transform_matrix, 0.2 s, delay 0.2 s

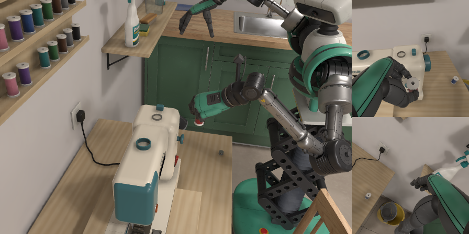R 521 27 1207, 0 0 -100, 100 0 0, 96, tips 15 -12 123, 21 106 124, 4 106 125, -13 107 122, -28 104 102. L 462 394 1082, 14 -52 -85, -97 -25 0, 13, tips 16 -28 124, 16 -67 125, 6 -45 62, -10 -42 56, -22 -42 51. Camera 446 1281 1644, 9 -83 -55, -99 -15 6
right matrix: -0.001 1.000 0.000 0.521 1.000 0.001 0.000 0.027 0.000 0.000 -1.000 1.207; gripper: 0.096; thumb: 0.015 -0.012 0.123; index: 0.021 0.106 0.124; middle: 0.004 0.106 0.125; ring: -0.013 0.107 0.122; little: -0.028 0.104 0.102
left matrix: 0.211 -0.968 0.135 0.462 -0.819 -0.251 -0.516 0.394 0.534 -0.002 -0.846 1.082; gripper: 0.013; thumb: 0.016 -0.028 0.124; index: 0.016 -0.067 0.125; middle: 0.006 -0.045 0.062; ring: -0.010 -0.042 0.056; little: -0.022 -0.042 0.051

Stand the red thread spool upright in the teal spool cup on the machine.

right matrix: -0.001 1.000 0.000 0.522 1.000 0.001 0.000 0.027 0.000 0.000 -1.000 1.207
left matrix: 0.333 -0.918 0.217 0.489 -0.776 -0.397 -0.490 0.480 0.536 -0.005 -0.844 1.130; gripper: 0.000; thumb: 0.017 -0.043 0.120; index: 0.018 -0.053 0.121; little: -0.021 -0.042 0.051
